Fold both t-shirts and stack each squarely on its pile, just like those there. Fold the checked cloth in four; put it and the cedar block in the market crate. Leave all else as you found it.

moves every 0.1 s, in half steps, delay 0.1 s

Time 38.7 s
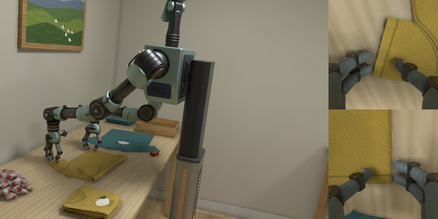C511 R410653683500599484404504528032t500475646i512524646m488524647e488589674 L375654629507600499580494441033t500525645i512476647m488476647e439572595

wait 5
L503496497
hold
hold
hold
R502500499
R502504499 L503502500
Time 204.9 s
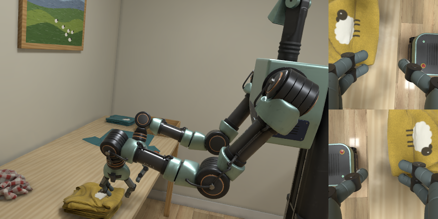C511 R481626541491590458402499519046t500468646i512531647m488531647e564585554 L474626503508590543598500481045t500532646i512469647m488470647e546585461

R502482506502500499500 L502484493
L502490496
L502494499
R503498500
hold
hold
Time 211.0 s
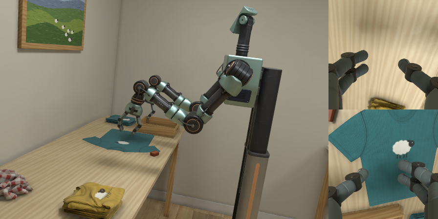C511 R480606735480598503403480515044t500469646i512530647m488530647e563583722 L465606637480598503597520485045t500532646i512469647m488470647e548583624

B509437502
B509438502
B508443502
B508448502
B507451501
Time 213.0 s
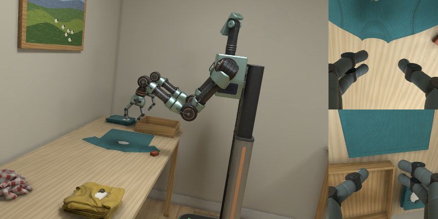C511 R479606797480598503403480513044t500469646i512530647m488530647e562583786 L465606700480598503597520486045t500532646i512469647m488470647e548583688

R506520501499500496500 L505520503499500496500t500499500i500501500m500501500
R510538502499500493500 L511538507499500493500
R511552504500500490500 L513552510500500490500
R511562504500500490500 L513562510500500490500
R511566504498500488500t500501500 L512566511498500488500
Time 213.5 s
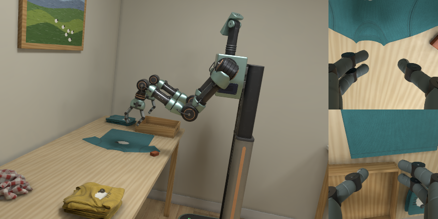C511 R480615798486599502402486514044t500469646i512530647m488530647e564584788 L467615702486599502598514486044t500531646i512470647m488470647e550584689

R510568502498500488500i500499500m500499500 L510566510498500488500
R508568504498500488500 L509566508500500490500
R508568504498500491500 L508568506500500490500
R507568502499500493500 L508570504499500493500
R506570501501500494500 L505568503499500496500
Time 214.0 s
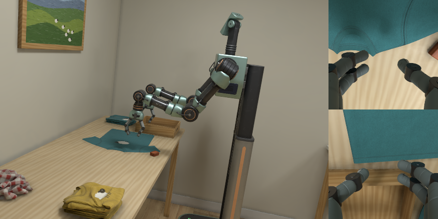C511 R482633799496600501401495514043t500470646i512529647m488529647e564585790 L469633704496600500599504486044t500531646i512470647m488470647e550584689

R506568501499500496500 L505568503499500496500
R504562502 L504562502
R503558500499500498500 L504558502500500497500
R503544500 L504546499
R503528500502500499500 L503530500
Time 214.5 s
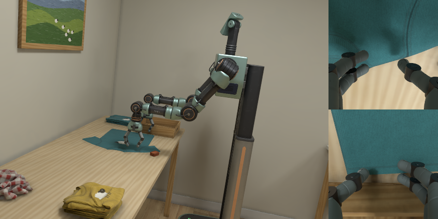C511 R483649799499600500401499514042t500470646i512529647m488529647e563584791 L470649705499600500599501486044t500531646i512470647m488470647e548583688

R503514500 L503514500500500500500
R503504497500500500500 L503502500
hold
hold
hold
hold
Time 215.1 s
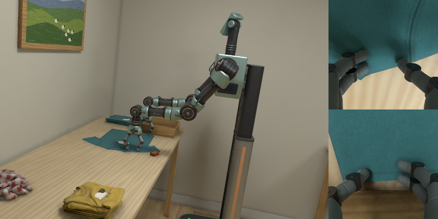C511 R483654799500600500401500514042t500470646i512529647m488529647e562583791 L470654705500600500599500486044t500531646i512470647m488470647e547582688

hold
R500496500
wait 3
R502500499 L502500499
R502502499 L502502499
R502504499 L502504499
R503506500 L503506500
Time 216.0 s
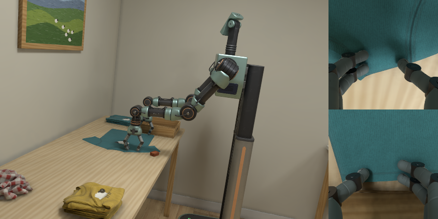C511 R483654799500600500401500514042t500470646i512529647m488529647e561583791 L470654704500600500599500486044t500531646i512470647m488470647e547582688

R503506500 L503506500
R504508499 L503506500
L503508500
hold
Lt500499500
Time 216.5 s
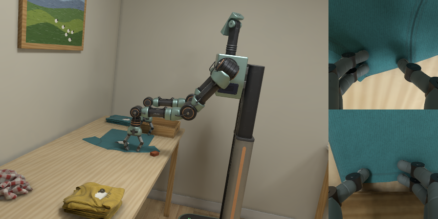C511 R483655799499600500401499514042t500470645i512529646m488529646e561583791 L470655705499600500599501486043t500531646i512471647m488471646e546582688

hold
hold
Ri500501501m500501501
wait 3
Ri500500501m500500501
R503506500t500505499i500496499m500496499 L503506500t500494498i500504499m500504499
R500506500t500511497i500492498m500492498 L500506500t500487497i500509498m500509498
Rt500519494i500486496m500486496 Lt500480493i500516496m500515496
R502506499t500522492i500482495m500482495 L503506500t500477492i500519495m500519495
R503504500t500517494i500485496m500485496 L504504499i500515496m500515496
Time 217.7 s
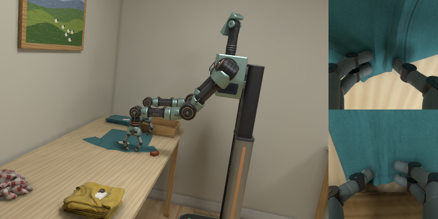C511 R482655799499600500401499514024t500480643i512522645m488522645e561583791 L469655705499600500599501486023t500519642i512479644m488479644e546582688

Rt500508498i500491498m500491498 L503502500t500492499i500509499m500509499
R501500502t500501502i500497501m500497501 L500502500t500499502i500503501m500503501
R500504500t500498503i500499502m500500502 L500504500t500501503i500501502m500501502
R498504501t500496503i500501502m500501502 Lt500502503i500500502m500499502
R498506501t500497503m500502502 L500506500500500500500t500502502i500499502
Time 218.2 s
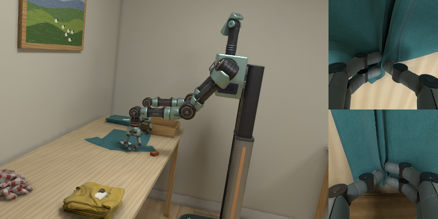C511 R482655799500600500401499514000t500492641i512509643m488509643e560582792 L469656705499600500599501486002t500509641i512490643m488490643e545581688

Rt500497503i500502502 L497506500t500503502m500498502
R498506501500500500500t500498502 Lt500502502
R498508501t500502500i500499501m500499501 L497508500t500501501
R498508501t500504499i500497500m500497500 L497508500500500500500t500499500i500500501m500500501
R498506501t500509496i500494498m500494498 L497506500t500495498i500503499m500503499
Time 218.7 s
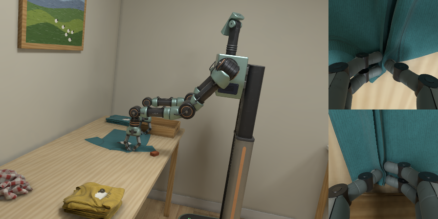C511 R481655799499600500401499514001t500491642i512509644m488509644e559581792 L468655705499600500599501486003t500510643i512491644m488491644e544580688

R498506501t500511495i500492497m500492497 Lt500491496i500506498m500506498
R498506501t500514493i500489496m500489496 L497506500t500484493i500511496m500511496
R498506501t500516492i500488495m500488495 Lt500482491i500512495m500512495
Rt500517491i500487495m500487495 Lt500481490i500513494m500513494
R498506501t500518490i500487494m500487494 L499504498t500481490i500514494m500514494
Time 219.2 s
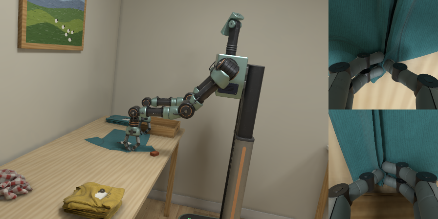C511 R480655800499600500401499514000t500492642i512506644m488507644e558580792 L467655705499600500599501486000t500509643i512493644m488493644e543580688

L497506500
hold
R501504502 Lt500480489
L502504499
hold
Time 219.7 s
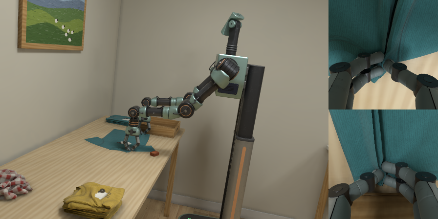C511 R480655800499600500401499514000t500492642i512506644m488507644e557580792 L467655705499600500599501486000t500508643i512493644m488493644e543579688

Li500514493
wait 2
R501498502 L502498499
R503488500500500503500 L502488499
R503472500 L502472499500500503500
R503460500500500503500m500486494 L503458500501500504500i500515493m500514493
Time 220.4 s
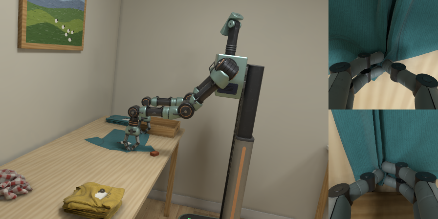C511 R480654800499600500401499514000t500493642i512506644m488507644e558581792 L467654705499600500599501486000t500506642i512493644m488493644e543580688

R503450500499498506500 L504452499502500506500
R506450498498498507500 L503450497501502507500
R506450495498498507500i500487494 L502450496501502507500
R505452493498498507500 L499452496501500507500
R504452492498498510500t500518490 L499452493502500509500
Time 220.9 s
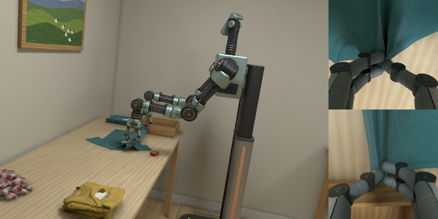C511 R480641799493600498401493512000t500493642i512506644m488507644e564585791 L467641705493600501599507486000t500506642i512494644m488493644e549583688

R505452491496498511500 L498452491502502509500m500515493
R507454489498498510500 L498452488502502509500
R507456489499498508500 L498456488502502509500
R505466491498498507500i500486493 L500466490501500507500
R505476493498498504500t500518490 L499476493499500506500
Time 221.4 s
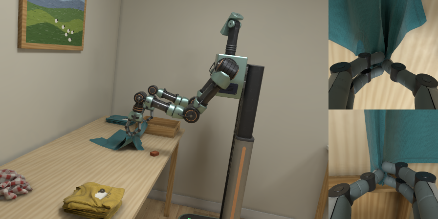C511 R481630797484599496402485511000t500493642i512506644m488507644e568587789 L465630702485599503598515485000t500506642i512494644m488494644e552585687

R503488497 L500488497
hold
Rm500485493
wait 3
Rt500519490
R503498500
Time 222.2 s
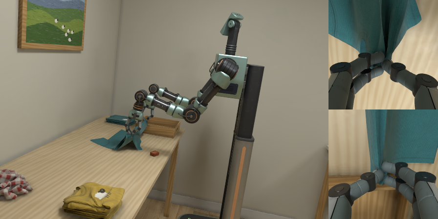C511 R481628796484599496402484510000t500494643i512506644m488507645e568587789 L465628702484599503597516485000t500506642i512494644m488494644e552585687

hold
R503494500500500503500 L502494499501500502500
R503486497498500504500t500519489i500485493m500484492 L502486499501500504500
R505474496498498507500 L502474496501502507500
R506464495498498510500 L502464496502502509500
R506454495497496515500 L502454493503502513500
R505444493497496518500 L501444492503502516500
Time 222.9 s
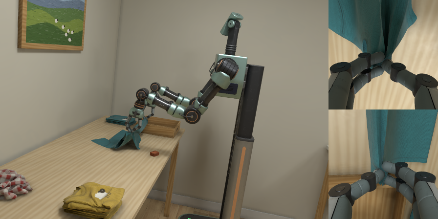C511 R481624796479598494403480510000t500494643i512506645m488507645e570588789 L465624702480598504597521484000t500506642i512494644m488494644e553586687

R506440492495496519500 L501438492504502517500
R506436492494496521500 L501436492504502520500
R506436492495494519500 L501436492504502520500
R506434492495494519500 L499434493502502519500
R506432492494496521500 L498432491504502517500
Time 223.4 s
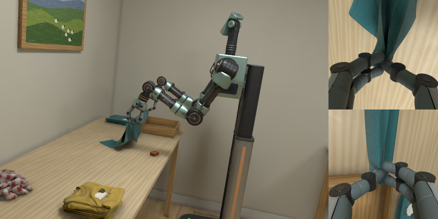C511 R482607793461592489408462506000t500494643i512506645m488507645e575590790 L464607699463592508591538483000t500506642i512494644m488494644e557588686

R506434492494496518500 L500432490504502517500
R506434492494496518500 L501434492502502519500
R506432492495496519500 L500434490502502519500
R508434491495496517500 L501434492504504517500
R508436491495496517500 L501434492503504516500
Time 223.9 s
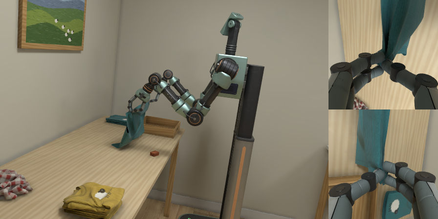C511 R483590791447583483415447506000t500494643i512506645m488507645e576590792 L463590697449585512583553483000t500506642i512494644m488494644e556588684

R505434491495496517500 L498434491503502516500t500482490
R506434492495496517500 L498432491503502516500
R505434493495496517500 L498434491503502516500
R506436492495496517500 L501436492504502515500
R506442492496496514500 L502442493503502513500
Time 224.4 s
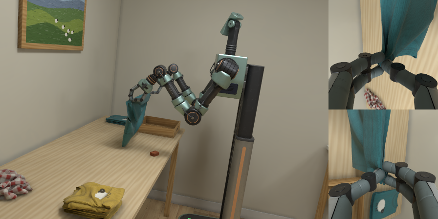C511 R484573789436574478424436505000t500494643i512506645m488507645e573589796 L462573695438577515575564482000t500506642i512494644m488494644e552586680

R505450493496496511500 L501450494502500512500t500482489i500515493
R503462495498498510500 L499464496502500509500
R503472497498498507500 L500472497502500506500
R503484497 L502482496501502504500
R503492500 Lm500515493
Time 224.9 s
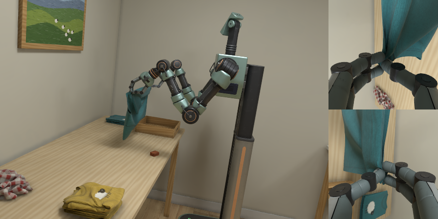C511 R484563788431568475429430505000t500494643i512506645m488507645e571588798 L462563694432571517570570483000t500506642i512494644m488494644e549585679

hold
hold
hold
hold
hold
hold
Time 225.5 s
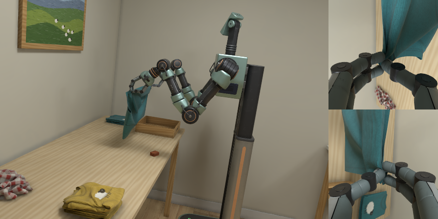C511 R484563788431568475429430505000t500494643i512506645m488507645e571588799 L462563694432571517569571483000t500506642i512494644m488494645e549585678

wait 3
B500504498
B499509496
R502496496501500502500 B499515493
B498520491
B498526489
B497532486
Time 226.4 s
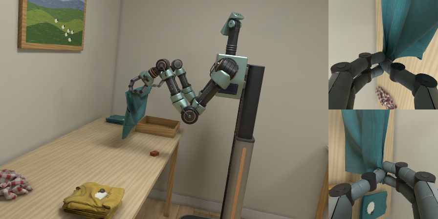C511 R485563784430567477430429506000t500494643i512506645m488507645e572588791 L461563691432571519568571481000t500506642i512494644m488494645e547585671

R503498497 B497537484
Lt500481489 B496542481
B496546479
B496551477
B496555476
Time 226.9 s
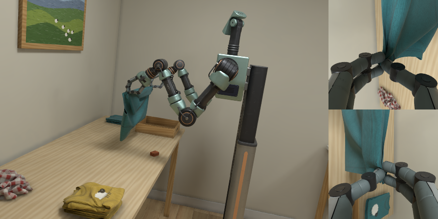C511 R488563772429567481430429511000t500494643i512506645m488507645e575588772 L457562680433571523567571477000t500506642i512494644m488494645e541585654

B496559474
B496564471
B496565471
L502498499 B495570469
B495572468
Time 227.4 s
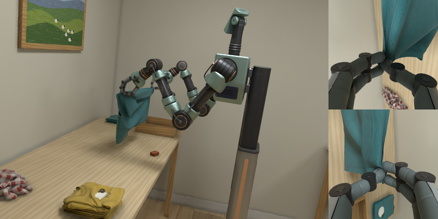C511 R490563752427567488432429518000t500494643i512506645m488507645e577588743 L450563664436571530564571470000t500506643i512494644m488494645e531585629

B495575466
B496574467
B495576466
B495578465
B495577465
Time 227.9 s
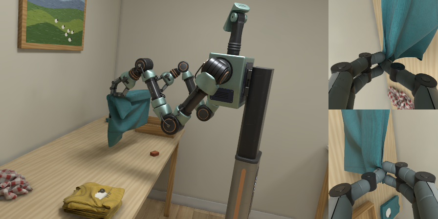C511 R490563730426567496434429525000t500494643i512506645m488507645e576588715 L441562647440571537561571464000t500506642i512494644m488494645e519585606

B495577466
B495576466
B495576466
B495575466
B495574467
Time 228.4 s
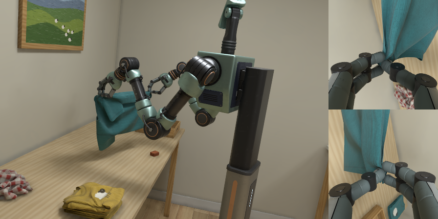C511 R487563706426567506438429533000t500494643i512506645m488507645e570588680 L428562630445571544556571456000t500505642i512494644m488494645e500585579

B495572468
B496568469
B496567470
B496562472
B495559474
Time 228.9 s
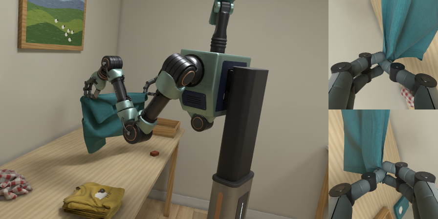C511 R481562684428567514442429540000t500494643i512506645m488507645e561588649 L414563615450571550550571450000t500505642i512494644m488494645e481585557

B496554476
B496550478
B497546479
B497541481
B497535484
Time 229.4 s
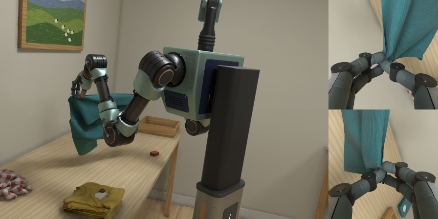C511 R476563668429567520445429545000t500494643i512506645m488507645e552588626 L403563605455571554546571446000t500505642i512494644m488494645e464585541

B497531486
B498524489
B499519491
B499514494
B499508497
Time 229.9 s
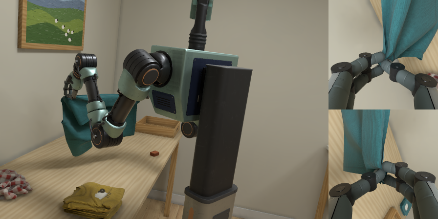C511 R472563659430567524448429547000t500494643i512506645m488507645e546588614 L396563600457571556543571444000t500505642i512494644m488494645e453585533

hold
hold
hold
hold
hold
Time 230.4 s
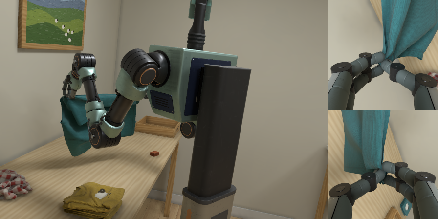C511 R472563659430567524448429548000t500494643i512506645m488507645e546588613 L396562600457571556543571444000t500505642i512494644m488494645e453585533

hold
hold
hold
hold
hold
